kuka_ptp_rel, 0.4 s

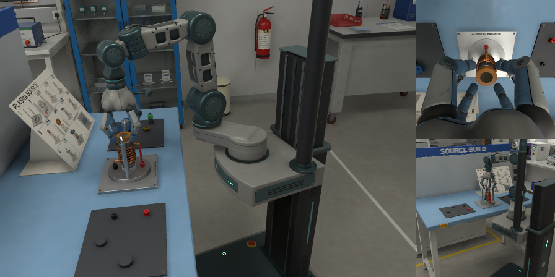R joints 54 -60 -2 108 0 75 -22, 466 -102 1040, 0 0 -100, 88 48 0, 61, tips 0 -40 157, 40 0 158, 0 40 158, -39 0 157. Torso joints 568. Base. Camera 601 934 1552, -34 -81 -47, -92 40 -3

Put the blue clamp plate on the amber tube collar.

PTP_REL {A1 1.46, A2 4.86, A3 -1.09, A4 -9.02, A5 -0.60, A6 10.13, A7 -5.71}
GRIP(48.7)
SET_thumb({thumb_x 0.0, thumb_y 6.1, thumb_z 0.0})
SET_index({index_x -5.6, index_y 0.0, index_z 0.0})
SET_middle({middle_x 0.0, middle_y -6.8, middle_z 0.0})
SET_ring({ring_x 5.0, ring_y 0.0, ring_z 0.0})
